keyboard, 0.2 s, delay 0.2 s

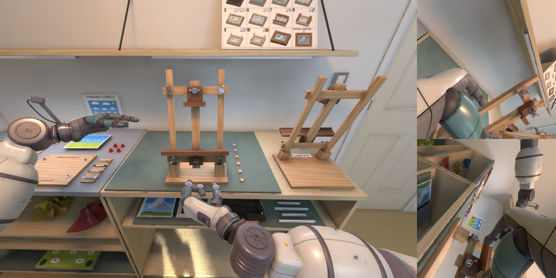R -24 415 408, 1 10 100, -100 -8 2, 38, tips 21 18 153, 21 98 155, 9 54 93. L -279 239 535, 100 0 -1, -1 -26 -96, 38, tips 21 -18 153, 21 -98 155, 9 -54 93. Base. Head 0 30. Camera 1392, 0 50 87, 100 0 0

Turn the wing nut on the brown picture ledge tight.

esc
